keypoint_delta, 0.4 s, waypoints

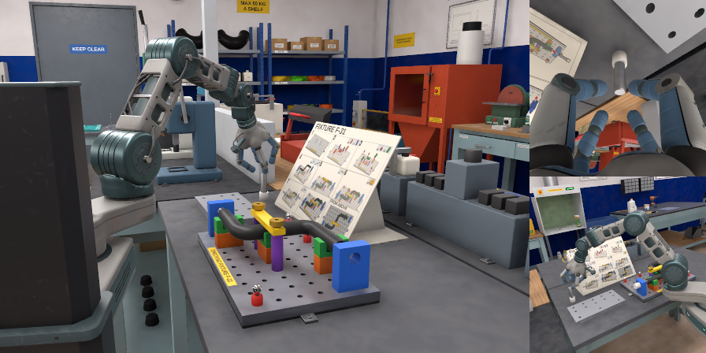R -13 272 1414, 25 87 43, -30 -35 89, 48, tips 0 -33 157, 33 0 157, 0 34 158, -34 0 157. Base. Camera 401, 0 22 98, 100 1 0

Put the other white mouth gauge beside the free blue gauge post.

R497586502501502497498499504t500499500i500500500m500501500r500500500 B500500500
